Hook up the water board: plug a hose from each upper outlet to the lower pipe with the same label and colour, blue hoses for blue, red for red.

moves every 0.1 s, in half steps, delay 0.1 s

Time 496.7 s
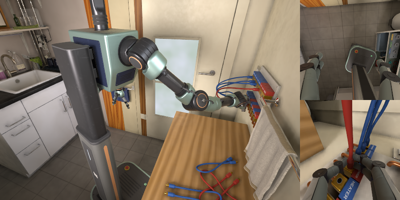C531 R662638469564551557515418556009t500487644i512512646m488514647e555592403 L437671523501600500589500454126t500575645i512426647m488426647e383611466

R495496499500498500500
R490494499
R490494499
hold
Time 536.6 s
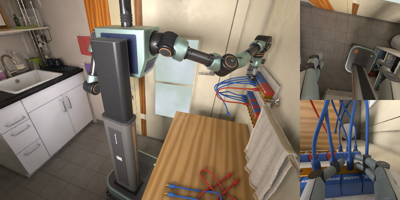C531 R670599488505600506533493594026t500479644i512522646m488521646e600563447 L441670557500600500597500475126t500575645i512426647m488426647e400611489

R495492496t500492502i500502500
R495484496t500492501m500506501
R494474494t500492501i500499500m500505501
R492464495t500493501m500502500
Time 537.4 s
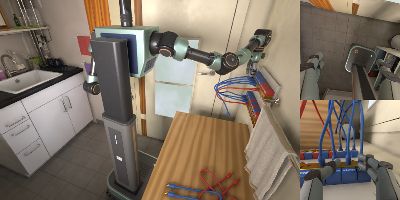C531 R667591491508600505530492595041t500469646i512526646m488527647e601561447 L441670557500600500597500475126t500575645i512426647m488426647e400611488

R498508615492466463500
R502506629489460458500
R498494627483458456500
R490480616479454457500
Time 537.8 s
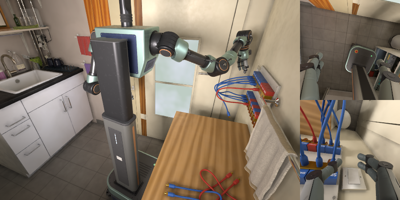C531 R668592515532595504505495600037t500472646i512526646m488526647e597570462 L441670557500600500597500475126t500575645i512426647m488426647e400611489

R481466602474452457500
R474460581469454460500
R466462560468458461500
R455478534470470457500
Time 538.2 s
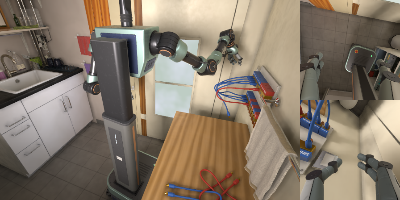C531 R664585537560580501470521593037t500472646i512526646m488526647e587579483 L441670557500600500597500475126t500575645i512426647m488426647e400611488

R452496505481486453500
R452512482506502452500
R455522467531514454500
R456524461549516461500
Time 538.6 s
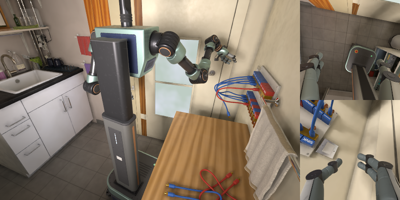C531 R656585536580560501475532591037t500472646i512526646m488526647e578591479 L441671557500600500597500475126t500575645i512426647m488426647e400611488

R453522468558512468500
R445522470563506472500
R433522470563500477500
R423520469559492481500
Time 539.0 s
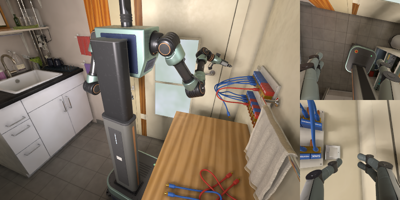C531 R644590529593534517485492599037t500472646i512526646m488526647e567605452 L441670557500600500597500475126t500575645i512426647m488426647e400611488

R412522466554484484500
R409526464539476488500
R406532463521470488500
R411540460496468481500
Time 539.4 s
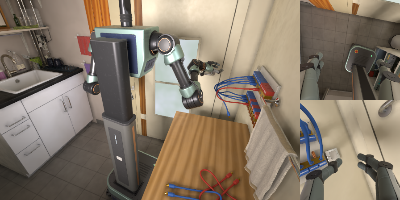C531 R625595523591517539468467589037t500472646i512526646m488526647e557604425 L441670557500600500597500475126t500575645i512426647m488426647e400611489

R420546459474468476500
R439548460458472472500
R455546464448476468500
R473542470445482465500
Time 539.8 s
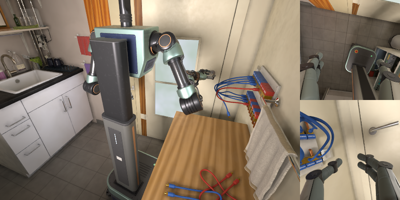C531 R613603516584513552448492585037t500472646i512526646m488526647e551598409 L441670557500600500597500475126t500575645i512426647m488426647e400611489

R483542471442484465500
R487540470444486464500
R490536471446488464500
R493536472445490463500
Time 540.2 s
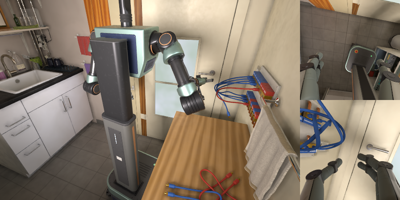C531 R609613509581514556444544570037t500472646i512526646m488526647e549591399 L441670557500600500597500475126t500575645i512426647m488426647e400611489

R494534474444488464500
R495534473444488464500
R497534472444488464500
R498534473445488463500
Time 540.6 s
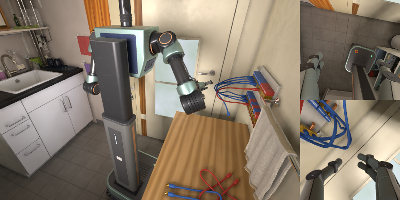C531 R608620504580516557453577544037t500472646i512526646m488526647e548588396 L441670557500600500597500475126t500575645i512426647m488426647e400611489

R498532473445488463500
R500532472445488463500
R500530472445488463500
R500530472445488463500
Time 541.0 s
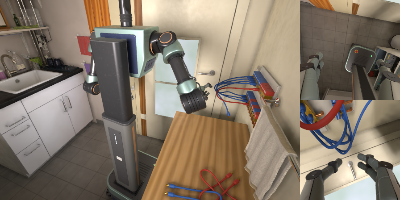C531 R608627498580518558478597501037t500472646i512526646m488526647e548585393 L441670557500600500597500475126t500575645i512426647m488426647e400611489

R500530472445488463500
R503530473445486463500
R503528473447486462500
R503528473445486463500
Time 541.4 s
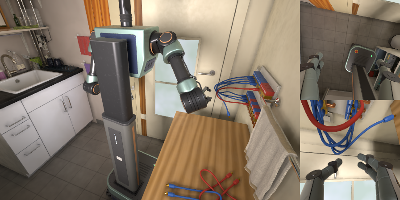C531 R608634492579519558506592462037t500472646i512526646m488526647e547583391 L441670557500600500597500475126t500575645i512426647m488426647e400611489

R503528473445486463500
R503528473445486463500
R504528472447486462500
R504528472447486462500
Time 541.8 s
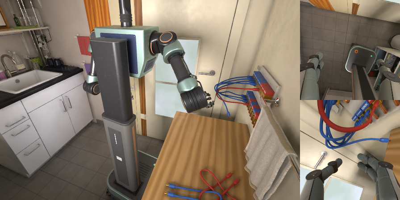C531 R609639487578521558530570435037t500472646i512526646m488526647e547581391 L441670557500600500597500475126t500575645i512426647m488426647e400611489

R504526472447486462500
R504526472445486463500
R507526473445484463500
R510526473445484463500
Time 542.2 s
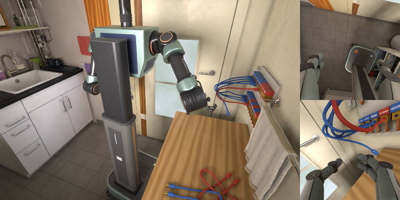C531 R610646481578523558554524419037t500472646i512526646m488526647e547580390 L441670557500600500597500475126t500575645i512426647m488426647e400611489

R510526473448484463500
R511526475445484463500
R512526477446484464500
R514524480452484466500
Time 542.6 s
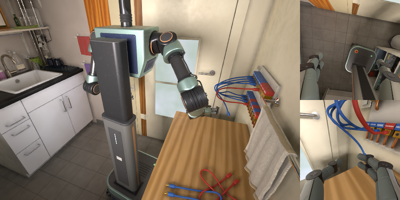C531 R613651476577525558563483424037t500472646i512526646m488526647e547580390 L441670557500600500597500475126t500575645i512426647m488426647e400611489

R517522485459486471500
R521518492465490477500
R522514501474494483500
R514508503
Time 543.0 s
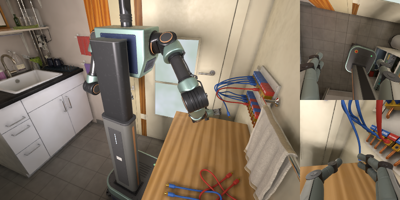C531 R616656473577526558563452439037t500472646i512526646m488526647e548581391 L441670557500600500597500475126t500575645i512426647m488426647e400611489

R505504501496498498500
hold
R498498501500500500500
hold
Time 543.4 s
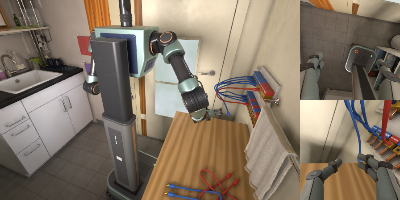C531 R618657474577527558562448442037t500472646i512526646m488526647e549582392 L441670557500600500597500475126t500575645i512426647m488426647e400611489

hold
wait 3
R499498503
hold
hold
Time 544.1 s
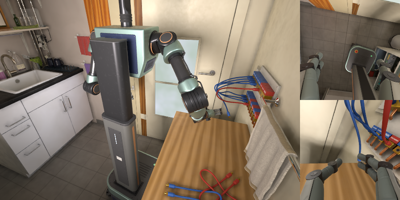C531 R618657474577527558562448441037t500472646i512526646m488526647e549583392 L441670557500600500597500475126t500575645i512426647m488426647e400611489

hold
R504496475498502501500
R512494453497502502500
R533498455495502503500
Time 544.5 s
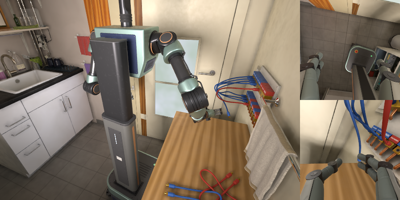C531 R618656473577527557562448441037t500472646i512526646m488526647e549582391 L441670557500600500597500475126t500575645i512426647m488426647e400611489

R553506476496502505500
R557510501
R546512519
R525508518500502500500
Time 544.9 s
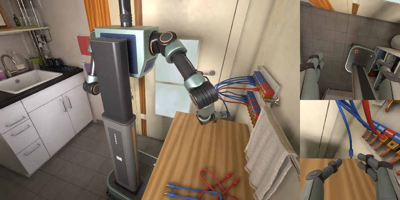C531 R627658467577531556563448442037t500472646i512526646m488526647e557577392 L441670556500600500597500475126t500575645i512426647m488426647e400611489

hold
hold
hold
hold
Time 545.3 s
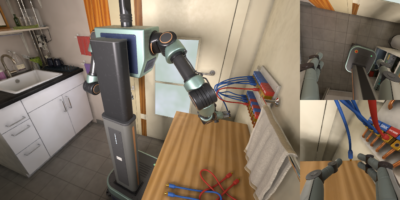C531 R630659469577531555562448442037t500472646i512526646m488526647e557580394 L441670557500600500597500475126t500575645i512426647m488426647e400611489

hold
R514504512
R531510526498502501500
R542514531
